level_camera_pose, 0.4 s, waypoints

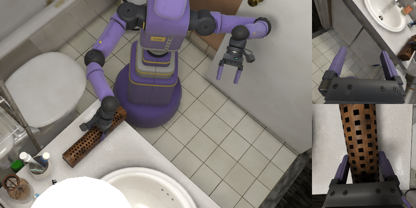R -71 1521 498, -29 90 -34, -73 2 68, 56. L 424 1338 675, -19 54 -82, -95 -31 2, 68. Camera 1589, 10 92 38, 99 -11 0
R482880375471590466427502568056 L606834419481554418405469502068

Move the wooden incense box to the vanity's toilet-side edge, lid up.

R467881381472590466425502566046 L606834419481554418405470502068
